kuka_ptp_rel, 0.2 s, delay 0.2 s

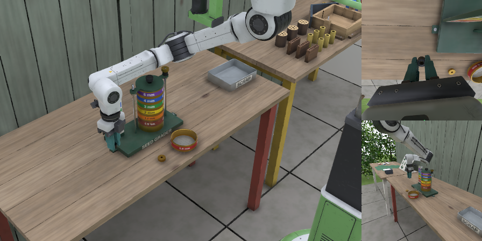R joints -6 57 -87 76 -122 85 70, 648 396 103, 0 -1 -100, 21 -98 1, 19. Torso joints 574. Base. Camera -408 1129 1201, 55 -56 -62, -71 -71 1

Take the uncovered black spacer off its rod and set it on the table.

PTP_REL {A1 -4.10, A2 -1.62, A3 1.61, A4 -6.39, A5 -1.07, A6 -3.15, A7 3.57}
GRIP(9.7)
